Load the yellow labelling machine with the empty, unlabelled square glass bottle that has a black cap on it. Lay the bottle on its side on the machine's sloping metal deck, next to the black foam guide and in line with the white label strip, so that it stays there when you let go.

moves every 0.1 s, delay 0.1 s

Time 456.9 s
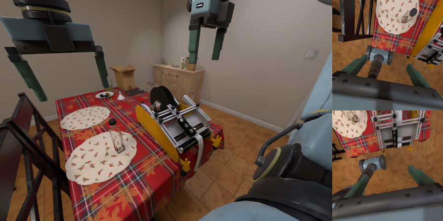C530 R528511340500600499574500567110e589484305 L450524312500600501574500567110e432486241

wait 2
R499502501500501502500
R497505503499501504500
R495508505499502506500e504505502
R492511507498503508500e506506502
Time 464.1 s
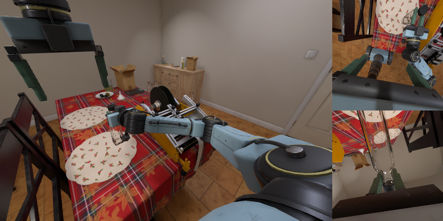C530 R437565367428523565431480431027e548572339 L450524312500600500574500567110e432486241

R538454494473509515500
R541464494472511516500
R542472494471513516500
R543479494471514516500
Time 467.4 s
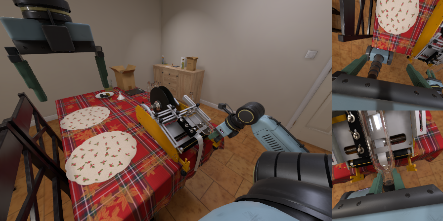C530 R557599357469586540579500562027e608588279 L450524312500600501574500567110e432486241

R488511503
R487517507501501501500
R488520509
R491517507
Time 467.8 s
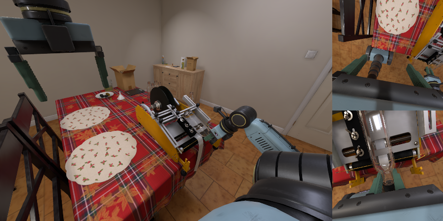C530 R552605359468586540579501561027e607589280 L450524312500600501574500567110e432486241

R493510504
R495506503
R496504502500500500510
R497501503500500500507
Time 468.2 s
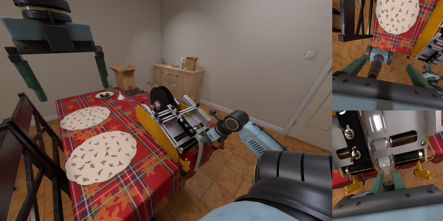C530 R549610361468586540580501561027e605591281 L450524312500600501574500567110e432486241

R498499503
R499499502
hold
hold
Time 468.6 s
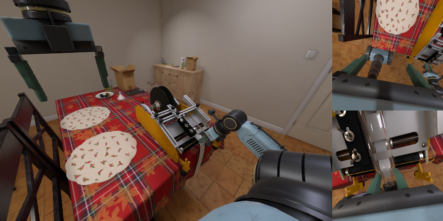C530 R548610362468586540580501561036e605591283 L450524312500600501574500567110e432486241

hold
hold
hold
hold
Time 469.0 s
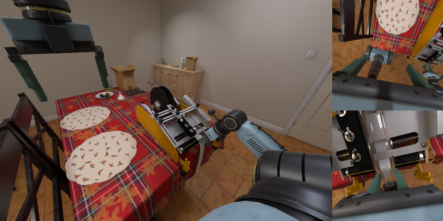C530 R548610362468586541580501561036e605591283 L450524312500600501574500567110e432486241

hold
hold
hold
hold
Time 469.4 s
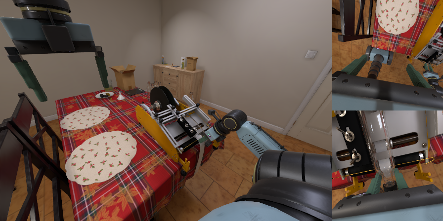C530 R548610362468586541580501561036e605591283 L450524312500600501574500567110e432486241

hold
hold
R498499500
R497499499
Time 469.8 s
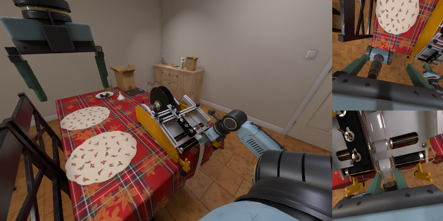C530 R548610362468586541580501561036e605591283 L450524312500600501574500567110e432486241

hold
hold
hold
R500500499
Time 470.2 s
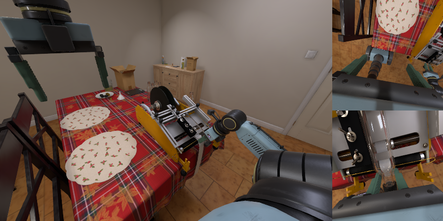C530 R548610362468586541580501561035e605591283 L450524312500600501574500567110e432486241

hold
R500500499
hold
R501500499
hold
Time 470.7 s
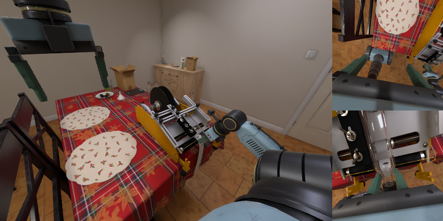C530 R548610362468586541580501561035e605591282 L450524312500600501574500567110e432486241

hold
R500500500
hold
R500500499
hold
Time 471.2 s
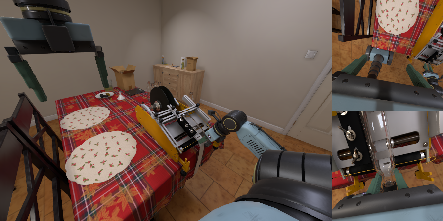C530 R548610361468586541580501561035e605591282 L450524312500600501574500567110e432486241

hold
R501500499
hold
hold
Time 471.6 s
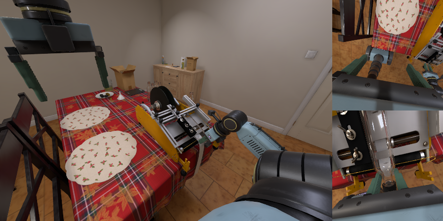C530 R548610361468586541580501561034e605591282 L450524312500600501574500567110e432486241

R500500500
hold
hold
hold
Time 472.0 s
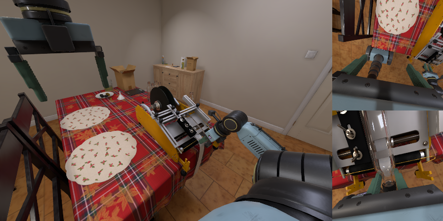C530 R548610361468586541580501561034e605591282 L450524312500600501574500567110e432486241

R501500499
hold
hold
R500501500
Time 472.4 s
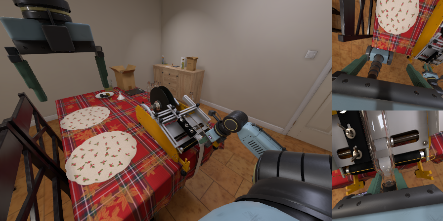C530 R548610361468586541580501561034e605591281 L450524312500600501574500567110e432486241

R500501499
hold
R501500499
R502500499
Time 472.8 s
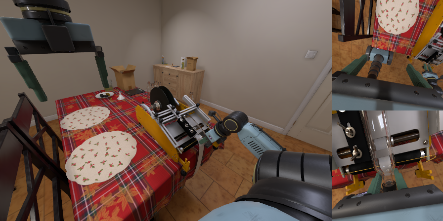C530 R549610360468586541580501561034e605591281 L450524312500600501574500567110e432486241

R501501499
hold
hold
hold
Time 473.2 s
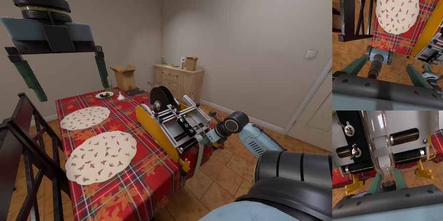C530 R549611360468586541580501561034e605591280 L450524312500600501574500567110e432486241

hold
hold
hold
hold
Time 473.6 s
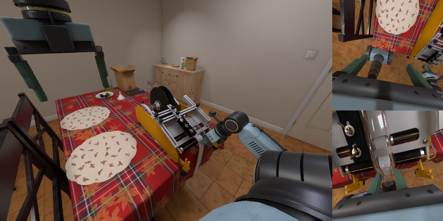C530 R549611360468586541580501561034e605591280 L450524312500600501574500567110e432486241

hold
hold
hold
R500500500500500500506
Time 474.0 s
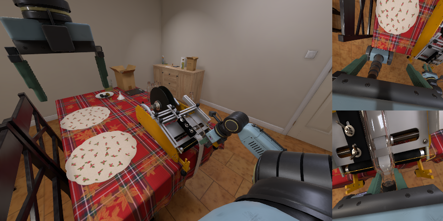C530 R549611360468586541580501561034e605591280 L450524312500600501574500567110e432486241

hold
R500499500
hold
hold
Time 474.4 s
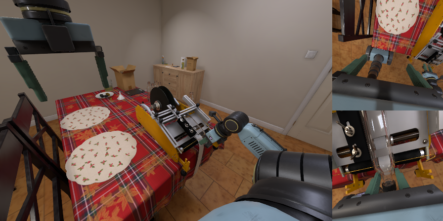C530 R549610360468586541580501561040e605591280 L450524312500600501574500567110e432486241

R501499499
hold
hold
hold
R501495497500500500510
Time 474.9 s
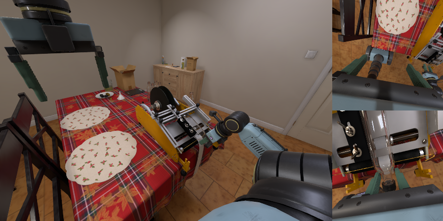C530 R549610360468586541580501561040e605591280 L450524312500600501574500567110e432486241

R504488494500500500520
R507479490
R510470486500500500520
R513460484
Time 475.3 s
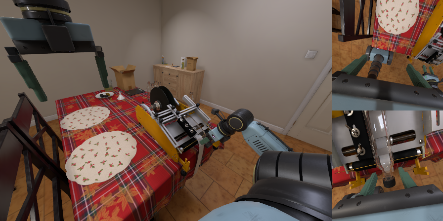C530 R551605357468586541580501561060e606590279 L450524312500600501574500567110e432486241

R514455484500500500517
R511460487
R507471492e508487507
R503485497e507489504
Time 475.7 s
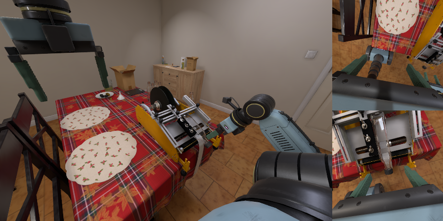C530 R557586350468585541580500561090e610585281 L450524312500600501574500567110e432486241

R501496499
hold
hold
hold
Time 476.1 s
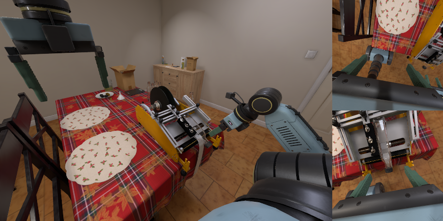C530 R557584350468586541579500561090e611583281 L450524312500600501574500567110e432486241

hold
hold
hold
hold
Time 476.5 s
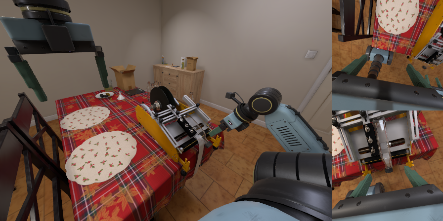C530 R557584350468586541579500561090e611583281 L450524312500600501574500567110e432486241

hold
hold
hold
hold
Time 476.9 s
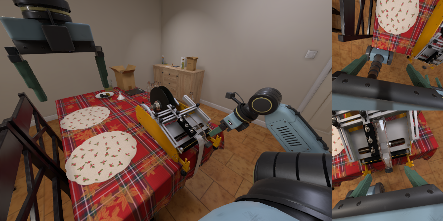C530 R557584350468586541579500561090e611583281 L450524312500600501574500567110e432486241

done
